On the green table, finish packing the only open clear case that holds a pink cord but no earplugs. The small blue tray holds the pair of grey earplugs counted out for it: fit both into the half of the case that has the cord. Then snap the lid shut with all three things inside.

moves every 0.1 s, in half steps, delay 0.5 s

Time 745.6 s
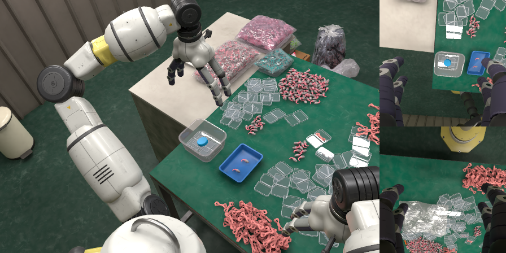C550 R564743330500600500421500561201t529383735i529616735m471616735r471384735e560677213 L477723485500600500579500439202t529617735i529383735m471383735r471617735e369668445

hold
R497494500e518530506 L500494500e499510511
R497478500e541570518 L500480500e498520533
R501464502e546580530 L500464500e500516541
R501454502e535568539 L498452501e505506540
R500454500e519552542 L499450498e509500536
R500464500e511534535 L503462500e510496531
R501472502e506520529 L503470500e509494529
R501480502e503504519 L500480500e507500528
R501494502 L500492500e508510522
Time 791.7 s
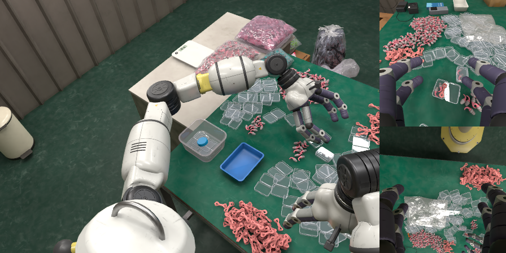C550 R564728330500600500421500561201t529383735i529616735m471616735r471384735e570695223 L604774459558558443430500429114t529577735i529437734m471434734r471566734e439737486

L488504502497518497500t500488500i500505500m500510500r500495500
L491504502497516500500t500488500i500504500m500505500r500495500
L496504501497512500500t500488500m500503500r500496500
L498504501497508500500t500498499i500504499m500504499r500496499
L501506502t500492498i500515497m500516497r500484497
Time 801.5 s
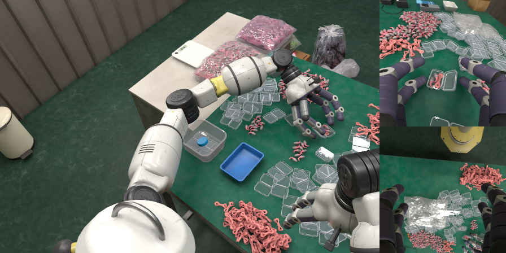C550 R564728330500600500421500561201t529383735i529616735m471616735r471384735e570695224 L604785469548554430422489438094t529560734i529440735m471440734r471560735e457748482

L503500497500502497500t500497499i500505499m500505499r500495499
L505500493502504496500t500495500i500505500m500505500r500495500
L506502492t500495500i500505500m500505500r500495500
L508500494502502499500t500498500i500504500m500503500r500497500
L506500498t500496500i500504500m500504500r500496500
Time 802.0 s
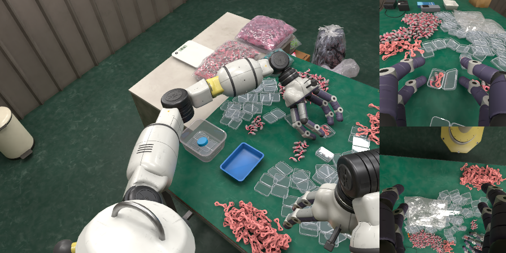C550 R564728330500600500421500561201t529383735i529616735m471616735r471384735e570695223 L604786469550553432422494438093t529559735i529440735m471440735r471560735e452748483

L506500501t500497500i500504500r500496500
L507498502498500501500t500496500i500504500m500504500r500496500
L507498502498500504500t500499500i500502500m500502500r500498500
Lt500496499i500506499m500506499r500494499
L499498496498500501500t500495500i500505500m500505500r500495500
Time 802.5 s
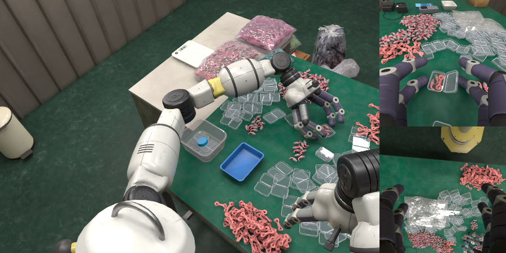C550 R564728330500600500421500561201t529383735i529616735m471616735r471384735e570695224 L605785467550553431420497440082t529554734i529447734m471446734r471554734e453748483

L496498493497500503500i500504500r500496500
L496498493498500504500t500496501i500504501m500504501r500496501
L496498493497500505500t500496500i500504500m500504500r500496500
L496496493495500507500t500495500i500505500m500499500r500495500
L496498493495500507500t500495500i500505500m500498500r500495500
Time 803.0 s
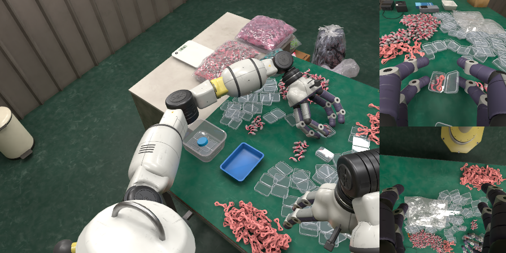C550 R564728330500600500421500561201t529383735i529616735m471616735r471384735e570695224 L606785467549553431420495440068t529547734i529454734m471453734r471547734e456749482

L496498493495502507500t500495500i500505500r500495500
L496498493495502507500t500495500i500505500r500495500
L496500493495500507500t500495500i500505500r500495500
L498500494495500507500t500495500i500505500r500495500
L500500497495500504500t500496500i500504500r500495500
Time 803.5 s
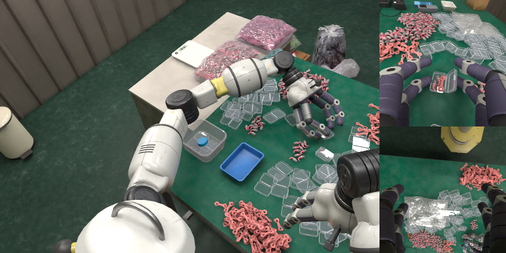C550 R564728330500600500421500561201t529383735i529616735m471616735r471384735e570695224 L605785465547553429421489440056t529541734i529459734m471455734r471542734e456749482

Lt500499499i500502499m500504499r500497499
L502500499t500498499i500505498m500508499r500495498
Lt500495498i500509497m500512498r500491497
Lt500494498i500508497m500510497
Lt500494499i500508498m500509498r500491498
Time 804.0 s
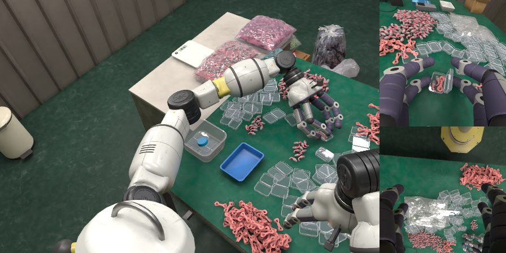C550 R564728330500600500421500561201t529383735i529616735m471616735r471384735e570695224 L604784464543552427422482441040t529533734i529467734m471454735r471534735e459749481

Lt500495500m500507499
Lt500496500i500504500m500506500r500494499
Lt500507503i500490504m500503503r500507503
Lt500509502r500509503
Lr500509503
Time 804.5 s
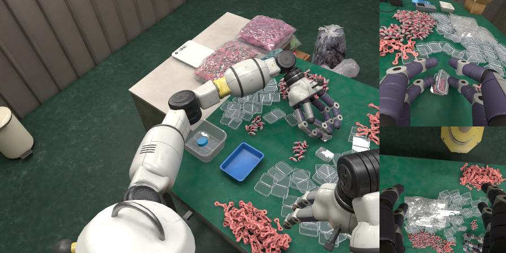C550 R564728330500600500421500561201t529383735i529616735m471616735r471384735e570695224 L605784463543552426422481441024t529526732i529476731m471465732r471526732e459749481

Lm500501501r500504501
Lr500499499
Lt500502500i500496500m500497501r500500499
L505496503501500507500t500503500m500495500r500502499
L515486508503500516500t500501500i500498500m500496500r500501500
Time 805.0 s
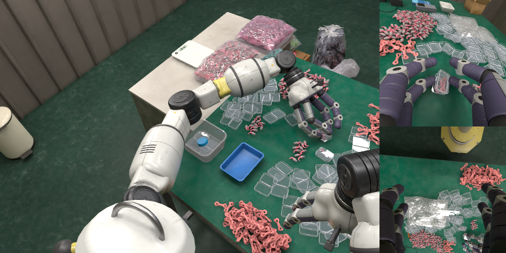C550 R564728330500600500421500561201t529383735i529616735m471616735r471384735e570695224 L605784463543552426422481441034t529530734i529471734m471469735r471531735e459749481

L520480512508500516500r500499500
L521476513516502510500i500501500m500501499
L523478515518502500500r500499500
L523486512518502493500
L520498509512500490500e497490503
L514508507508500491500
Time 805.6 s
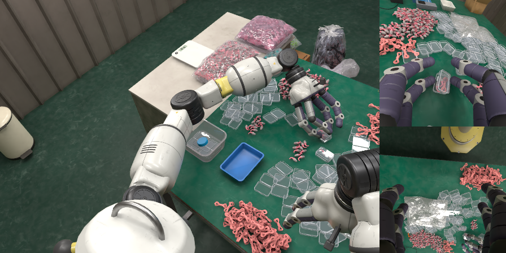C550 R564728330500600500421500561201t529383735i529616735m471616735r471384735e570695224 L606783465541555427423478441041t529534734i529467734m471466735r471534734e464748480

L509514505506498492500
L507516505505498493500
L504514505
L501512502
L503516500
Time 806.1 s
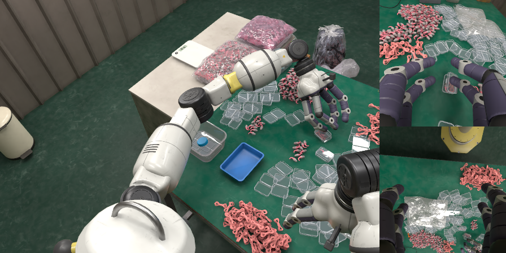C550 R564728330500600500421500561201t529383735i529616735m471616735r471384735e570695224 L612779468539564434422486440040t529533734i529467734m471467734r471533734e471744478

L503520500
hold
L501518502
hold
Lr500499501
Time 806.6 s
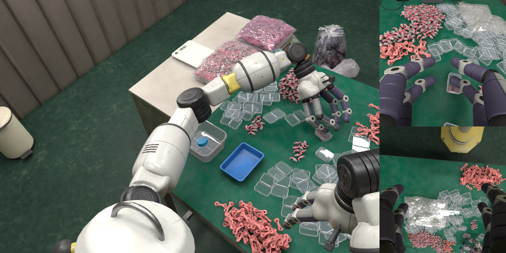C550 R564728329500600500421500561201t529383735i529616735m471616735r471384735e570695223 L613782469543564436422491439040t529533734i529467734m471467734r471533734e469745479

hold
L501520502r500499502
L501524502
L500528500
L502530499
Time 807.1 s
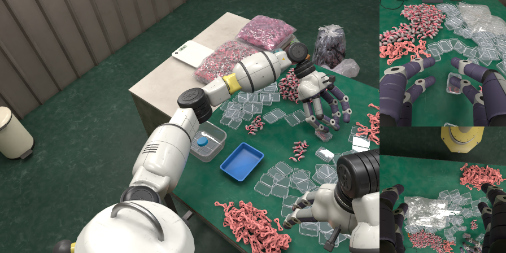C550 R564728329500600500421500561201t529383735i529616735m471616735r471384735e570695223 L614782469542564436422490439040t529533734i529467734m471467734r471533734e470745478

L503530500
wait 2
L500512500r500501502
L500496500
L500478500
L500460500
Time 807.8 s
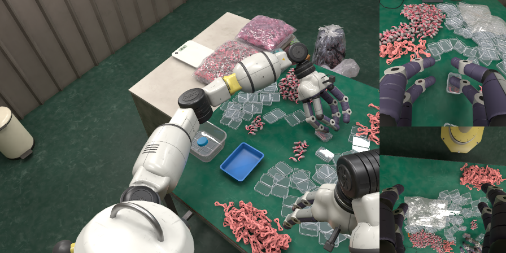C550 R564728329500600500421500561201t529383735i529616735m471616735r471384735e570695224 L614783469542564435422489439040t529533734i529467734m471467734r471532734e471745478

L498452504r500500499
L494452508502498496500t500506500i500494500m500494500r500506498
L483446520503492495500t500518500i500482500m500482500r500518499
L473434530503488495500t500518500i500481500m500481500r500519500
L467428538505488493500
